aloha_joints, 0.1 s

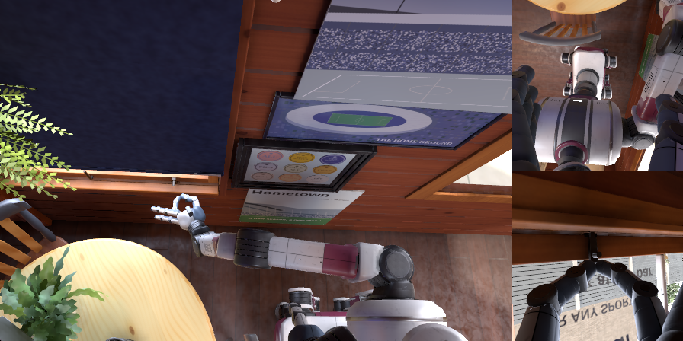R joints 101 6 -10 73 66 44 -105, 658 -523 741, 42 -77 -47, 88 48 0, 0, tips 0 -10 146, 23 103 129, 0 5 147, -23 103 129. L joints 163 -5 76 51 153 115 -27, 385 -56 1384, 0 0 -100, 0 -100 0, 126, tips 0 76 145, 23 -74 147, 0 -74 147, -23 -74 147. Torso joints 175. Camera 545 -104 2163, -10 -36 -93, -99 -1 11
[2.842, -0.088, 1.332, 0.883, 2.668, 2.013, -0.475, 1.00, 0.000, 0.076, 0.145, 0.023, -0.074, 0.147, 0.000, -0.074, 0.147, -0.023, -0.074, 0.147, 1.760, 0.104, -0.166, 1.266, 1.151, 0.770, -1.839, 0.00, 0.000, -0.010, 0.146, 0.023, 0.103, 0.129, 0.000, 0.005, 0.147, -0.023, 0.103, 0.129, 0.175]

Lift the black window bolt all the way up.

[2.842, -0.088, 1.333, 0.883, 2.669, 2.013, -0.475, 1.00, 0.000, 0.076, 0.145, 0.023, -0.074, 0.147, 0.000, -0.074, 0.147, -0.023, -0.074, 0.147, 1.690, 0.126, -0.161, 1.154, 1.173, 0.747, -1.884, 0.00, 0.000, -0.005, 0.143, 0.023, 0.100, 0.132, 0.000, -0.003, 0.143, -0.023, 0.100, 0.132, 0.175]
